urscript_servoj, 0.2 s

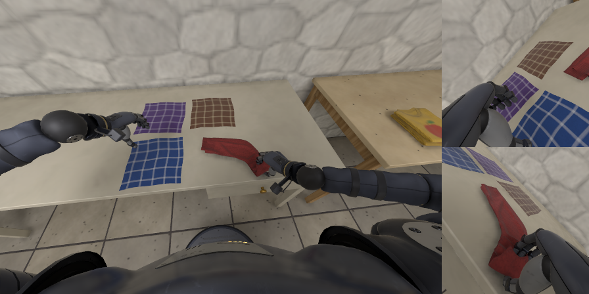R joints 43 74 -87 133 -1 -42 74, 396 -214 820, 18 8 -98, 90 38 20, 40, tips 15 20 124, 21 74 125, 4 75 125, -13 72 122, -28 74 109. L joints 78 77 -85 126 55 -48 41, 496 262 972, 13 -5 -99, -93 34 -14, 69, tips 15 -4 124, 21 -89 125, 4 -89 125, -12 -89 122, -27 -90 109. Torso joints 694. Base. Head -5 55. Camera 122 -6 1395, 57 -5 -82, -9 -100 0
servoj([0.7440, 1.2953, -1.5252, 2.3194, -0.0141, -0.7280, 1.2905]) # right
rq_move(150) # right
set_thumb([0.015, 0.020, 0.124]) # right
set_index([0.021, 0.074, 0.125]) # right
set_middle([0.004, 0.075, 0.125]) # right
set_ring([-0.013, 0.072, 0.122]) # right
set_little([-0.028, 0.074, 0.109]) # right
servoj([1.3537, 1.3430, -1.4880, 2.2026, 0.9657, -0.8385, 0.7222]) # left
rq_move(71) # left
set_thumb([0.015, -0.004, 0.124]) # left
set_index([0.021, -0.089, 0.125]) # left
set_middle([0.004, -0.089, 0.125]) # left
set_ring([-0.012, -0.089, 0.122]) # left
set_little([-0.027, -0.090, 0.109]) # left
set_torso([0.694])
set_base([0.000, 0.000, 0.0000])
set_head([-0.0875, 0.9593])

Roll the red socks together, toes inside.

servoj([0.7195, 1.2901, -1.5160, 2.3093, -0.0778, -0.7186, 1.3278]) # right
rq_move(233) # right
set_thumb([0.017, 0.047, 0.117]) # right
set_index([0.021, 0.061, 0.122]) # right
set_middle([0.004, 0.068, 0.123]) # right
set_ring([-0.013, 0.069, 0.122]) # right
set_little([-0.028, 0.072, 0.109]) # right
rq_move(70) # left
set_index([0.021, -0.088, 0.125]) # left
set_little([-0.027, -0.091, 0.109]) # left
set_base([0.000, 0.000, 0.0002])
